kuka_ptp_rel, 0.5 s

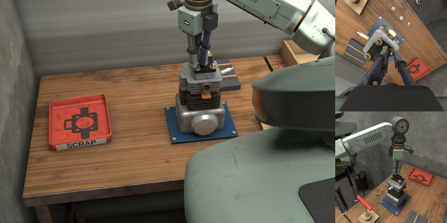R joints 52 120 -70 88 -59 108 13, 694 0 248, 0 0 -100, -55 84 0, 13. Torso joints 606. Base. Camera -133 288 846, 73 -19 -66, -26 -97 -2

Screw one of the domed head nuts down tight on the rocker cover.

PTP_REL {A1 0.46, A2 0.40, A3 -0.28, A4 0.04, A5 0.44, A6 -0.46, A7 59.23}
GRIP(7.7)
